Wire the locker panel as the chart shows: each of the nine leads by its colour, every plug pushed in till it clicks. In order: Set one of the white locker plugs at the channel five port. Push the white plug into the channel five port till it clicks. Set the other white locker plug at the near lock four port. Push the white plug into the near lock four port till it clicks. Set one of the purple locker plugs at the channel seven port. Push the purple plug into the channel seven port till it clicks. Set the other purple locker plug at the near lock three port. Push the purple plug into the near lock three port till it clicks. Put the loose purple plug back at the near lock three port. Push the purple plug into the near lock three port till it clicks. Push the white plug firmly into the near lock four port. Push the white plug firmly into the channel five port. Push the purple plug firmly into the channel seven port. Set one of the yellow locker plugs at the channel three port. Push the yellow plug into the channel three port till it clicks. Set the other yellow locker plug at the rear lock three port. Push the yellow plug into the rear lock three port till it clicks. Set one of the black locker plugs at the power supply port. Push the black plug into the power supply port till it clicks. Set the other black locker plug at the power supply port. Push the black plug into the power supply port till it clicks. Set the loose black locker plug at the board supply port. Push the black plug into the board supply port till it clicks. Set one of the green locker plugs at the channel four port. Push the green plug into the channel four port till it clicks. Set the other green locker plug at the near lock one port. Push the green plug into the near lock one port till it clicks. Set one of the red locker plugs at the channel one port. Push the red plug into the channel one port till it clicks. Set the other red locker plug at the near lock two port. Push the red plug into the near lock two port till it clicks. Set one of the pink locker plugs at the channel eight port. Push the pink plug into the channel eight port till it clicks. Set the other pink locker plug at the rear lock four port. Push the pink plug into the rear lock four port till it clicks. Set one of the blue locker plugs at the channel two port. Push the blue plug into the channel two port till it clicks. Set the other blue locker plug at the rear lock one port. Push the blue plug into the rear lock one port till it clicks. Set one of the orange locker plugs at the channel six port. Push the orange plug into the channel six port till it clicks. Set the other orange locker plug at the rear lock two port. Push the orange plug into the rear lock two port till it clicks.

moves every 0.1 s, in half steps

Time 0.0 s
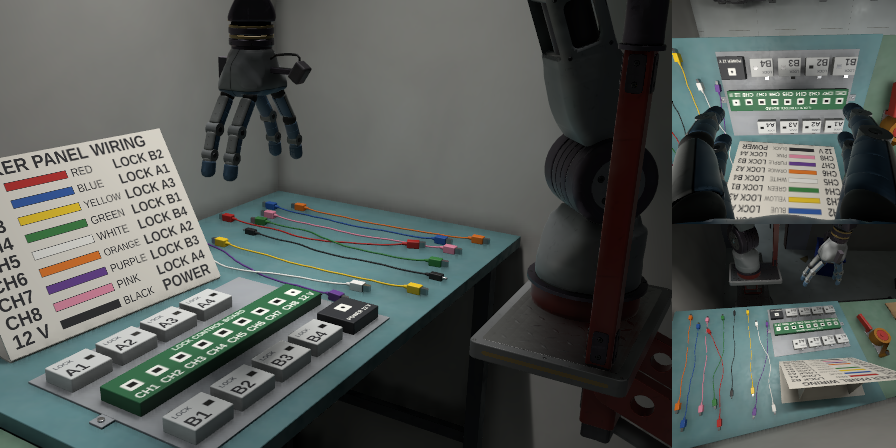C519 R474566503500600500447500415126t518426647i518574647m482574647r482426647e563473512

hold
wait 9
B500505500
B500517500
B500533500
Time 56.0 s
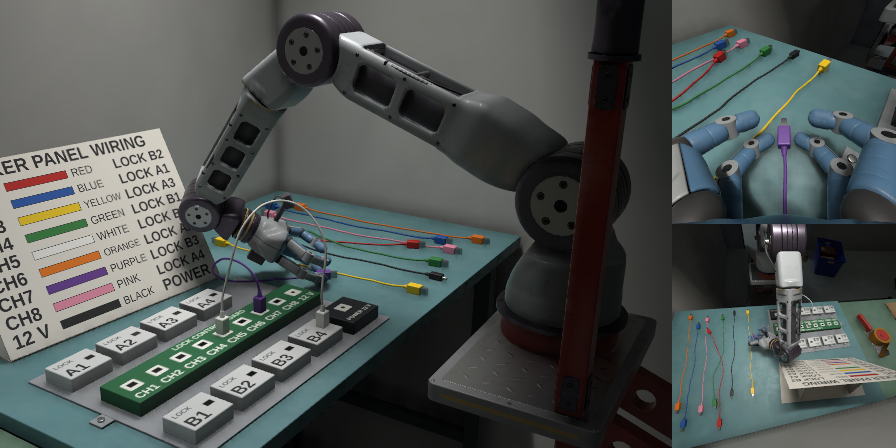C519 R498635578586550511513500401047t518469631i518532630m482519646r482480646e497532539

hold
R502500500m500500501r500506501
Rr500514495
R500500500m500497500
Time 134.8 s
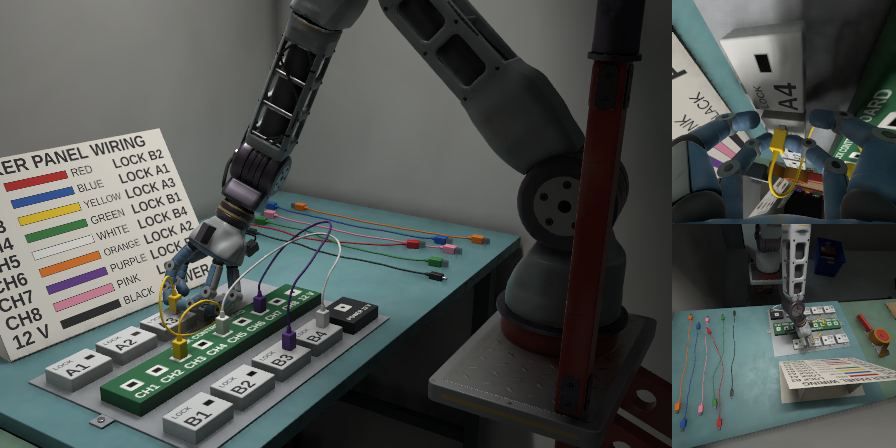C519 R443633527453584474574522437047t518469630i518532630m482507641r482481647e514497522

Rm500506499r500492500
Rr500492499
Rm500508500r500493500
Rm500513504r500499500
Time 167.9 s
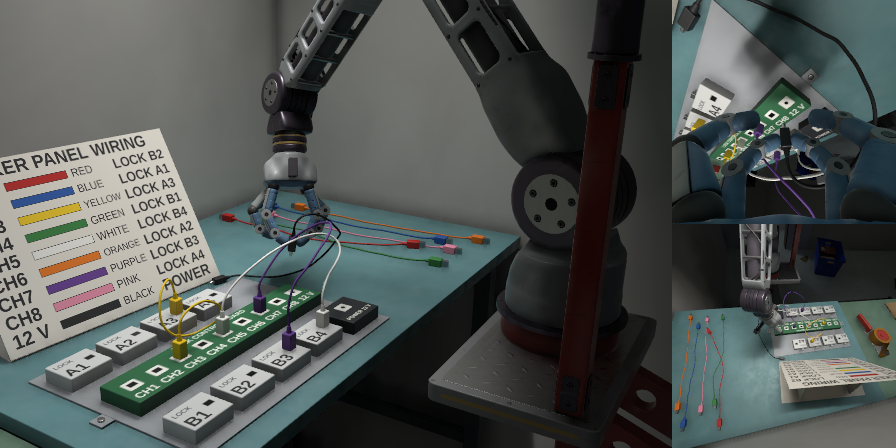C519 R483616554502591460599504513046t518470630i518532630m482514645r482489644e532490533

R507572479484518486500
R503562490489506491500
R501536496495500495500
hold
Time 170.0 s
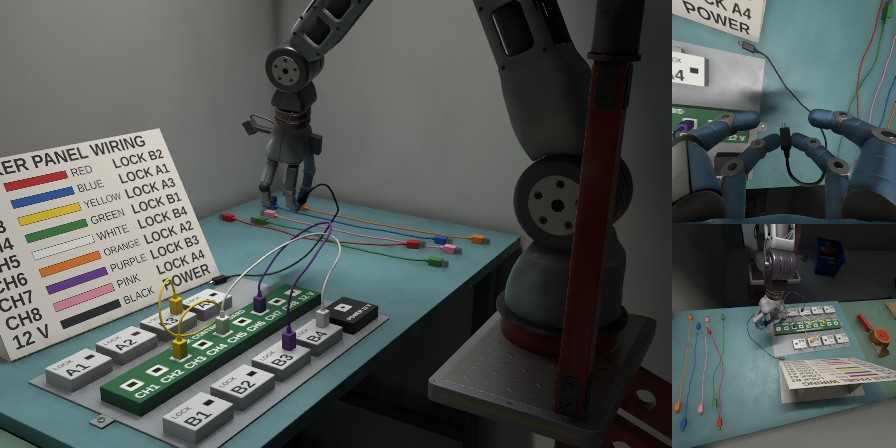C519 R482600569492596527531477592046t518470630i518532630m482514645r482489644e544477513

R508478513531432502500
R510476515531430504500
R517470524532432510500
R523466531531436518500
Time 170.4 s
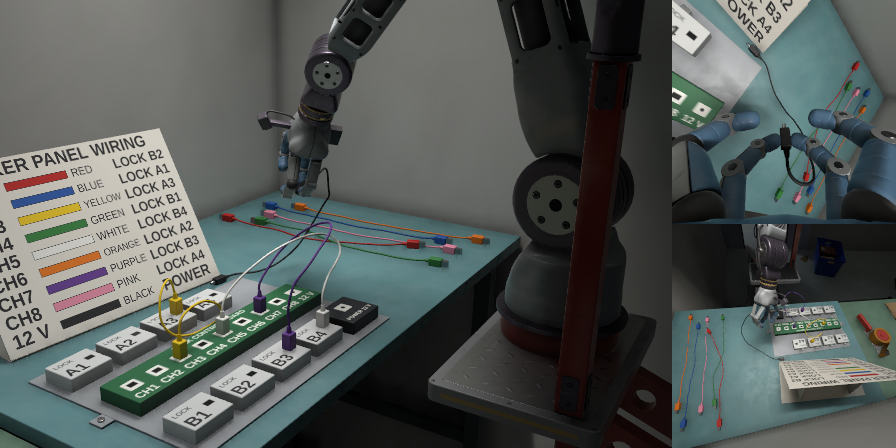C519 R484595573474588539489458590046t518470630i518532630m482514645r482489644e554473508

R525464537533440522500
R528464541539444521500
R527468537542444514500
R525472533546444508500
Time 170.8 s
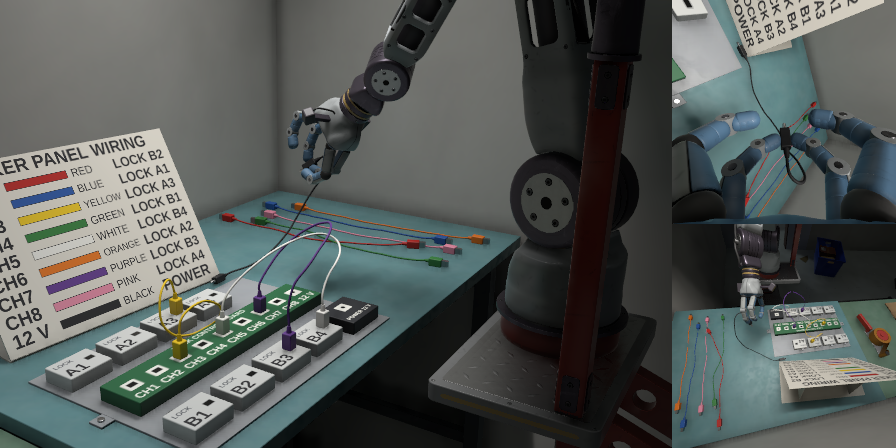C519 R489586582441569543459430558046t518470630i518532630m482514645r482489644e564470508

R522480529546442500500
R522486527546440496500
R522488525546440494500
R522488527544440494500
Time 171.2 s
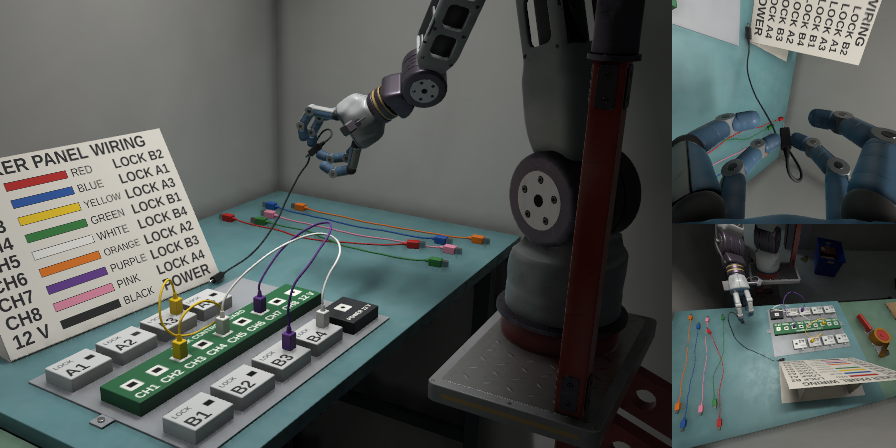C519 R493582587426557534442419508046t518470630i518532630m482514645r482489644e566471513

R522488529544440494500
R524488531542438494500
R523488531542438496500
R523490533542438496500
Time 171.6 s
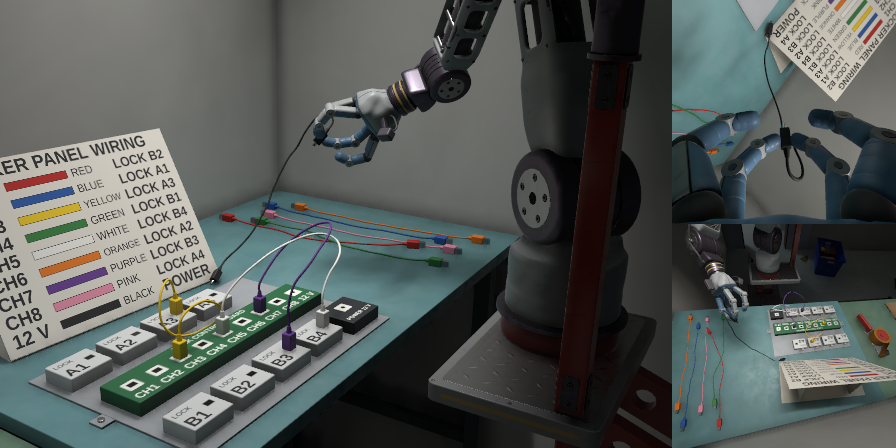C519 R498579593416552514447427456046t518470630i518532630m482514645r482489644e569474524

R521488535542438496500
R521486535540436496500
R519486536540436496500
R517486538540438496500
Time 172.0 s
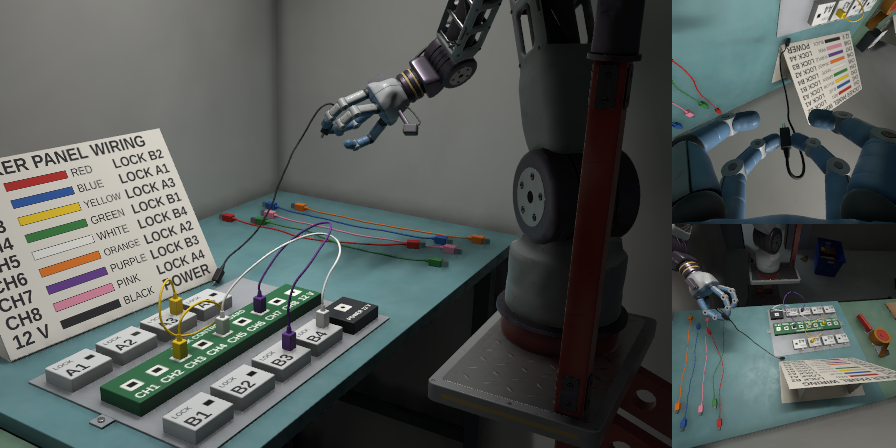C519 R502576600416554490477448418046t518470630i518532630m482514645r482489644e570479536

R515484538540436496500
R516482540540436494500
R514482540537436491500
R511480539537436489500
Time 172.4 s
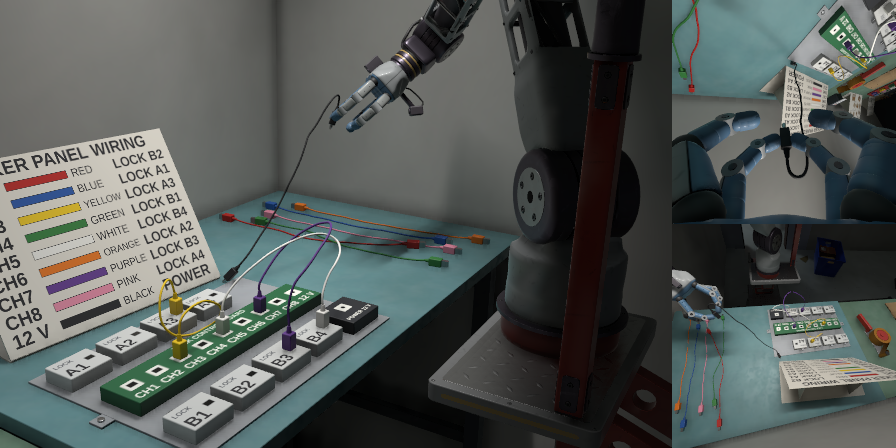C519 R506573608430564469519475405046t518470630i518532630m482514645r482489644e568485546

R511478539537436489500
R512474541535436487500
R510472543534436483500
R512470545534436481500
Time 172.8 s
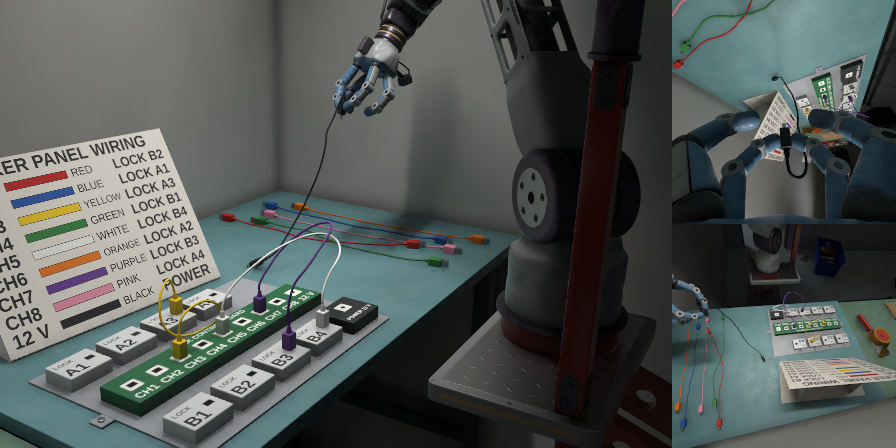C519 R509568616451578460556493418047t518470630i518532630m482514645r482489644e563492554

R514470542528446482500
R518474540520466485500
R514480526513482492500
R508490511
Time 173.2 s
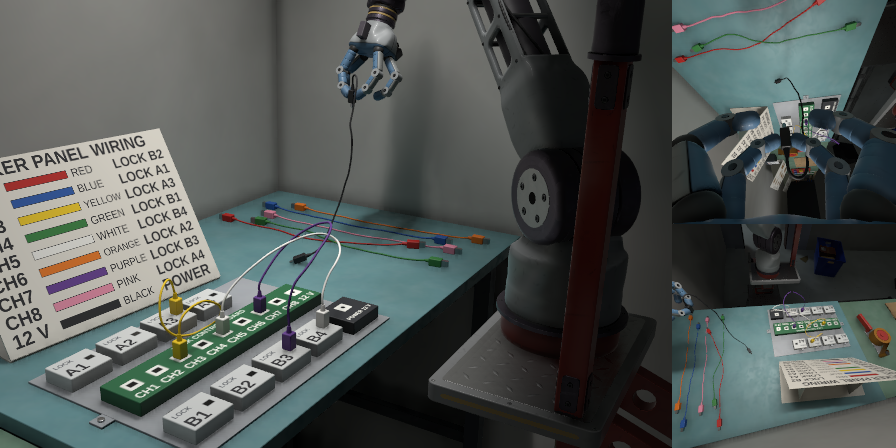C519 R513563624472588463578498437047t518470630i518532630m482514645r482489644e559496558

hold
hold
hold
hold
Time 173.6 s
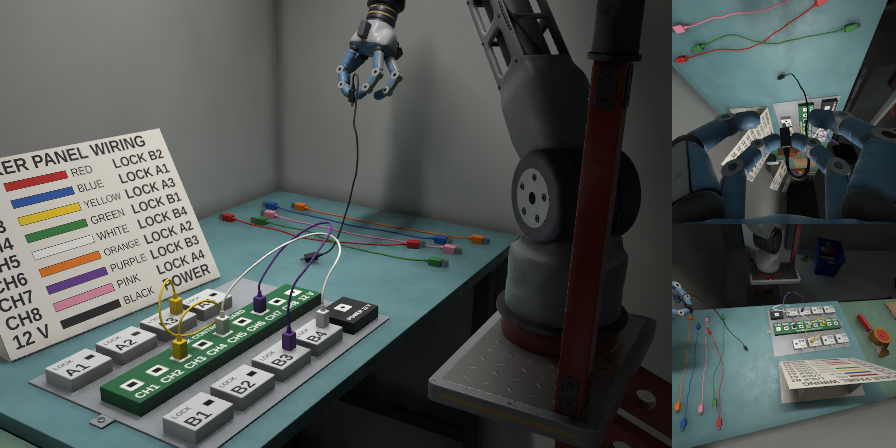C519 R513563624472588463577498437047t518470630i518532630m482514645r482489644e559496558

hold
hold
hold
R514506484
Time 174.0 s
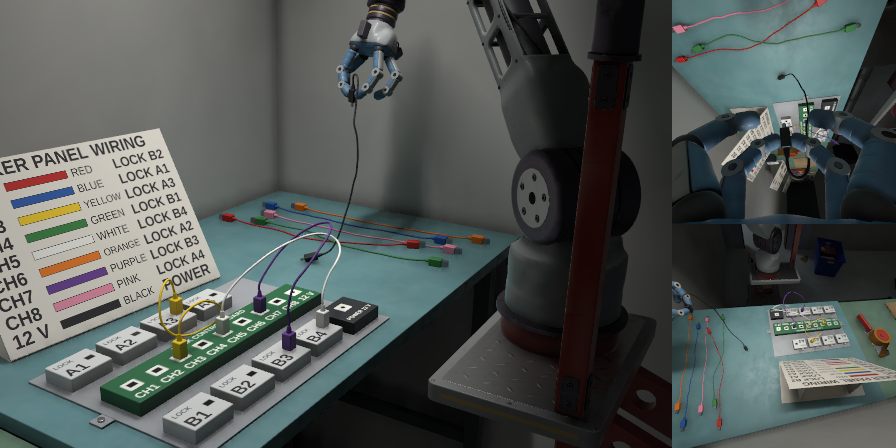C519 R513563624472588463577498437047t518470630i518532630m482514645r482489644e559496558

R532514465
R551522444
R563530431500502498500
R568534420
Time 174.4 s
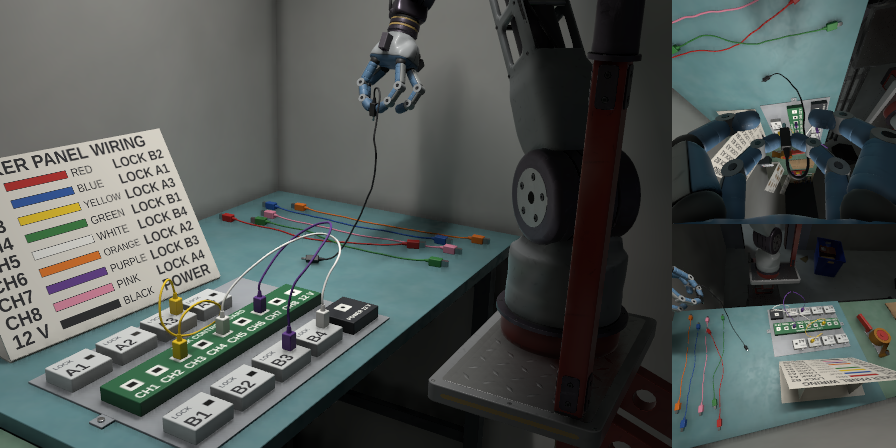C519 R523568613471588463577498436047t518470630i518532630m482514645r482489644e564487548

R563538418500502498500
R559542419500502498500
R555544418498502498500
R549550414498502498500
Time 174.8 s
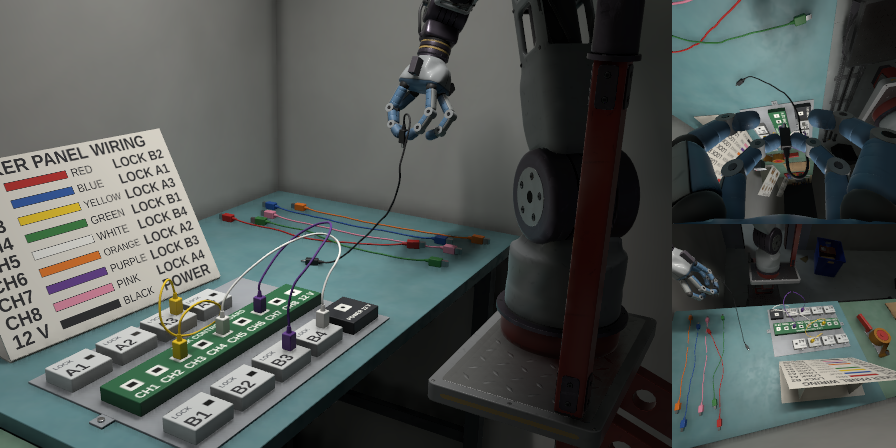C519 R537578593471588463575497434047t518470630i518532630m482514645r482489644e571479536

R540554414500502498500
R529558415499504496500
R519564417
R505568417498502498500
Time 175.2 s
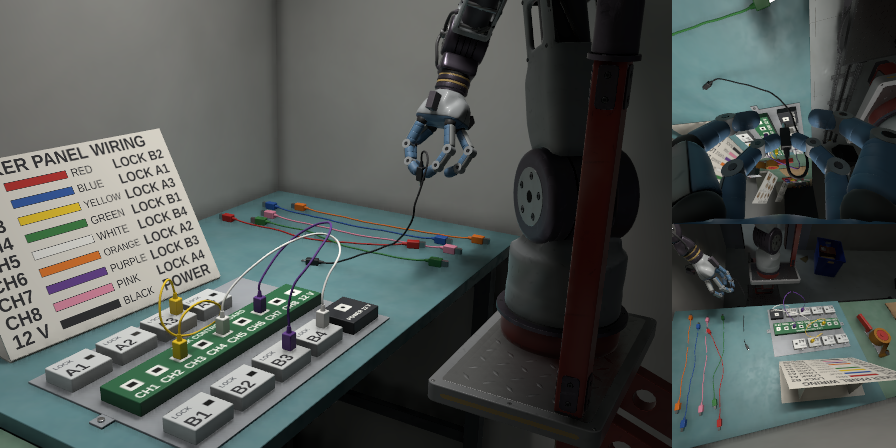C519 R543590577472589463574496433047t518470630i518532630m482514645r482489644e574475527

R489570419498502498500
R471570425498504498500
R458570431
R445568437500502498500
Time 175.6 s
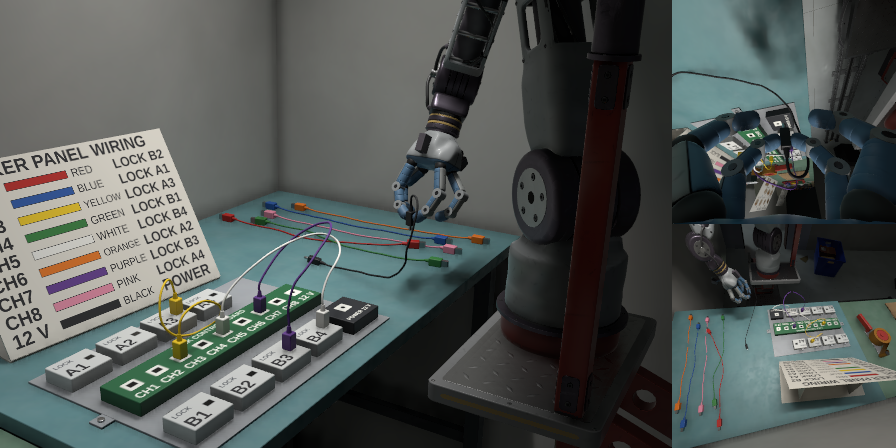C519 R536607558472588462572494431047t518470630i518532630m482514645r482489644e570475527

R433564441500502498500
R426560444
R424554446500504500500
R423550442
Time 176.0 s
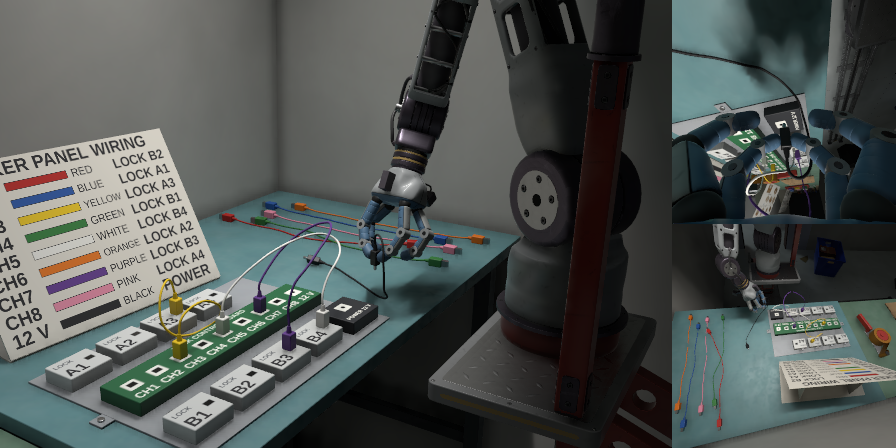C519 R522618548473589463571493430047t518470630i518532630m482514645r482489644e559479531

R427546439
R442536445
R460522459
R481510476
